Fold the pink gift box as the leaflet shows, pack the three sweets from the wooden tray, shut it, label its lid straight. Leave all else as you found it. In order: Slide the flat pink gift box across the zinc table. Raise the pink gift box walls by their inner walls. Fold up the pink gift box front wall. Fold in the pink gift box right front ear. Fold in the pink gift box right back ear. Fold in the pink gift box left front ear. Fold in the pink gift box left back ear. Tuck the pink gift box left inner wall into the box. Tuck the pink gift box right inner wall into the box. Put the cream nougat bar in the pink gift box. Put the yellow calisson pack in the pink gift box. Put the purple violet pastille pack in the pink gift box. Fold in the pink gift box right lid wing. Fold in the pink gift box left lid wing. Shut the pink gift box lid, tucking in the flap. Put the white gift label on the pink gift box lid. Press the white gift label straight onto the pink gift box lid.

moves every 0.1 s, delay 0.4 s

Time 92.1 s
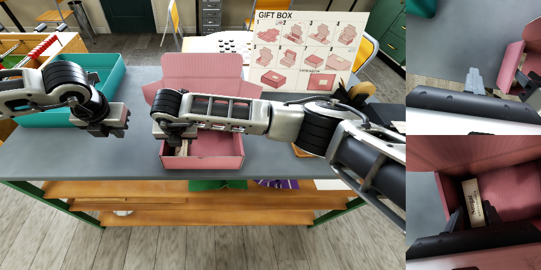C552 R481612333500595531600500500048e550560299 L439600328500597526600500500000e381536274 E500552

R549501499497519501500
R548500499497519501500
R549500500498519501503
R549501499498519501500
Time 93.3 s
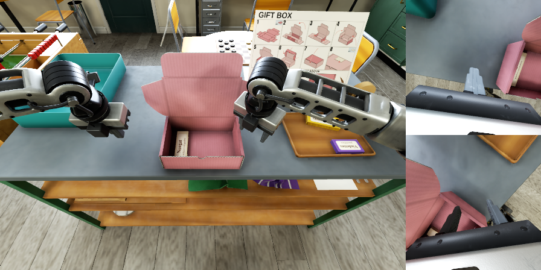C552 R537603331513597519573503432059e592557289 L439600328500597526600500500000e381536274 E500552

R545504515500519499500
R543505519501518499500
R542505522501518499504
R542505523501519498500
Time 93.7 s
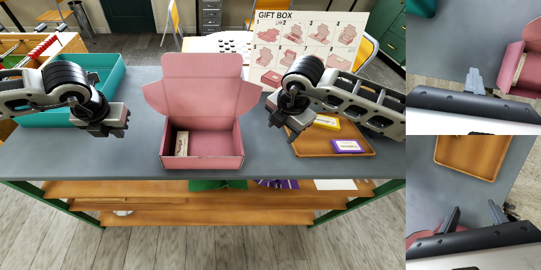C552 R559605334518597514551503414063e603556280 L439600328500597526600500500000e381536274 E500552

R542505524502519498500
R542505524502518498500
R542505524502518497503
R541506524503518497500
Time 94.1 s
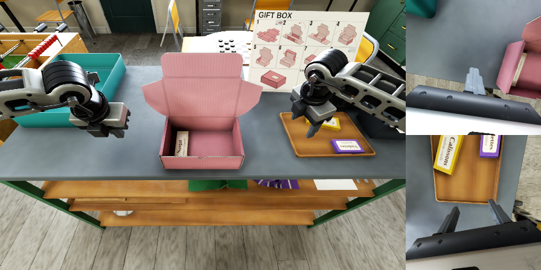C552 R578607342523597508524503403067e606554278 L439600328500597526600500500000e381536274 E500552

R540507523503518497500
R537512521503517497500
R532517519503516497500
R521513512502511497500
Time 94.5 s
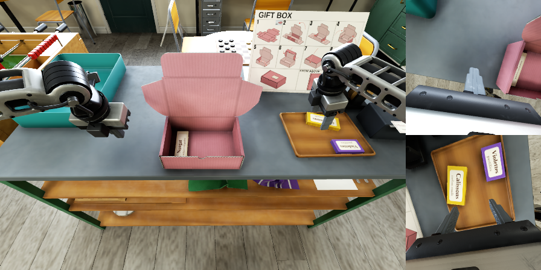C552 R597609353527596503496505400070e603553281 L439600328500597526600500500000e381536274 E500552

R508505505
hold
hold
R500508500
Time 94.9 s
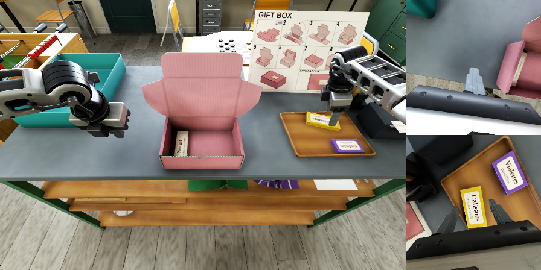C552 R613615361531595499470508405070e594552289 L439600328500597526600500500000e381536274 E500552

R502516500
R502518500
R500516500
R499510500
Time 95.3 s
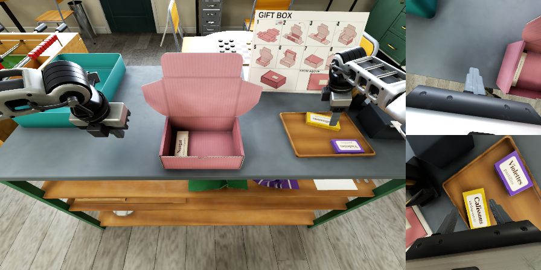C552 R614616362532595499469510405070e591552291 L439600328500597526600500500000e381536274 E500552

hold
hold
R500501500501500500460
R500501500501500500460
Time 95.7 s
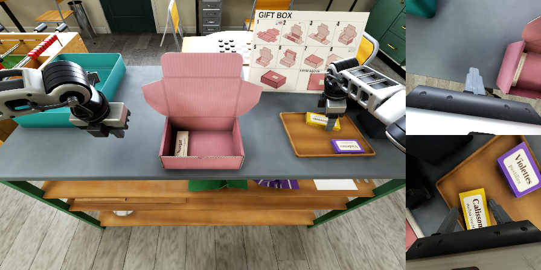C552 R614623361532595499469509405070e588554292 L439600328500597526600500500000e381536274 E500552

R500501500500500500460
R501501500500500500490
R501498500500500500490
R500485500500500500490
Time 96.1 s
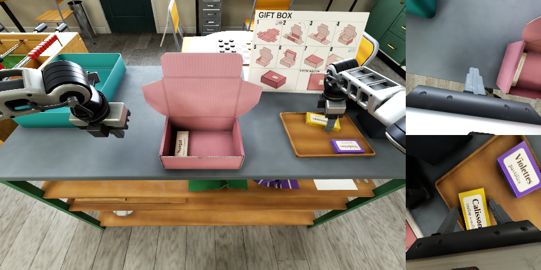C552 R614623361532595499469510405057e588555292 L439600329500597526600500500000e381536274 E500552

R500472501
R500478500
hold
hold
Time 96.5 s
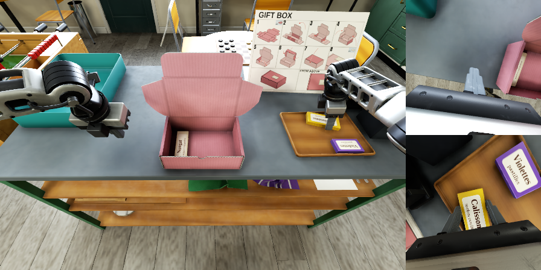C552 R614623361532595499469510405055e588555292 L439600328500597526600500500000e381536274 E500552

hold
hold
hold
R487491493499494501500
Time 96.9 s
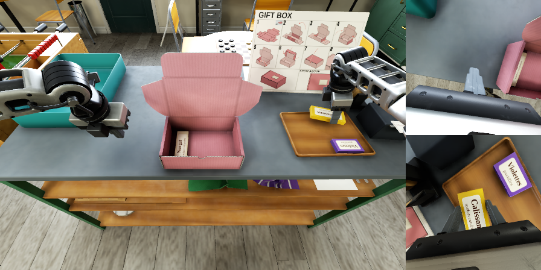C552 R614616361532595499469510405055e592552290 L439600328500597526600500500000e381536274 E500552

R474484486498487503500
R468486480498484504500
R466490479498483504500
R465493479497483504500
R464493479497483504500
R464493479498482503500
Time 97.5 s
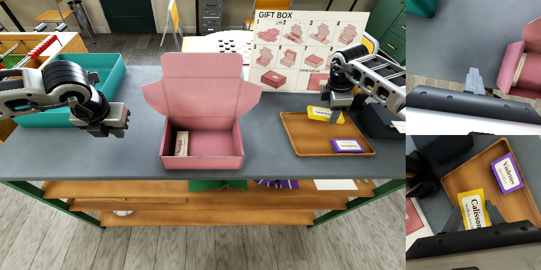C552 R609612358531595502479508403055e598552286 L439600328500597526600500500000e381536274 E500552

R465493479498482503500
R465494479498482503500
R465493479499482503500e506497494
R464493479499482503500
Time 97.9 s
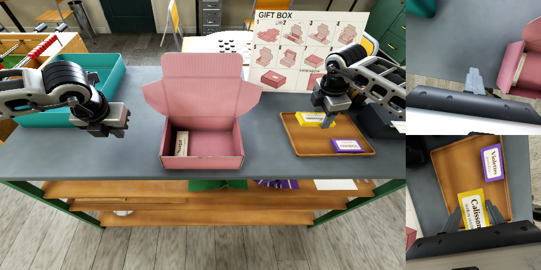C552 R593608349525597506504505400055e605553279 L439600328500597526600500500000e381536274 E500552

R465493481500483502500
R464495484500483502500
R463496487500482502500
R462497491500482502500
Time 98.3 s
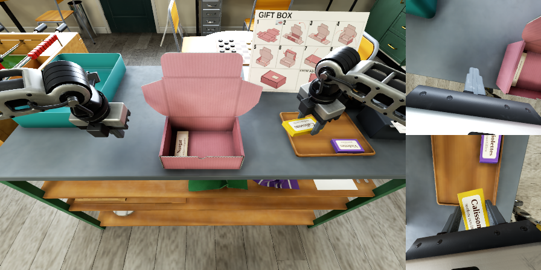C552 R578605340519598510532504405055e608553275 L439600328500597526600500500000e381536274 E500552

R461497494501482501500
R460498497501483501500
R459499500502483501500
R459499501502482501500
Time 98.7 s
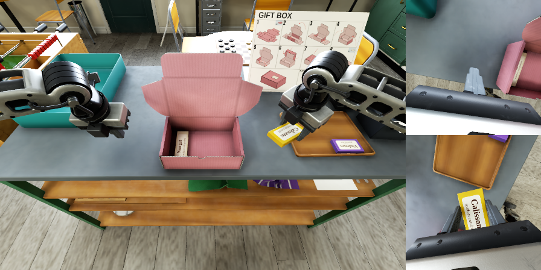C552 R562603333512598515556506417055e607554276 L439601328500597526600500500000e381536274 E500552

R459499501502482501500
R459500502503483501500
R460501503503483500500
R460500503503483500500
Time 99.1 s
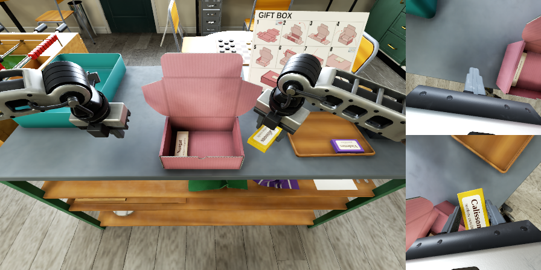C552 R544602332506598519576508436055e600556282 L439601328500597526600500500000e381536274 E500552

R459501503503482500500
R459502504504482500500
R459501504504483500500
R460501504504483499500e473496513
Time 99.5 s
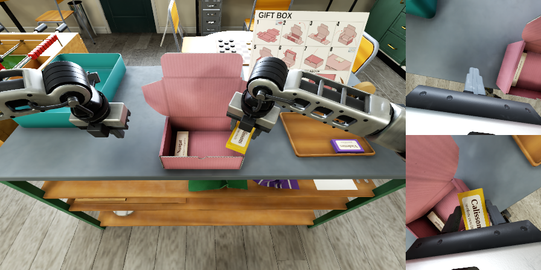C552 R525602332500597524591510459055e590558289 L439601328500597526600500500000e381536274 E500552

R463501503504484499500
R477500502503491500500
R493500500501497500500
R500500500
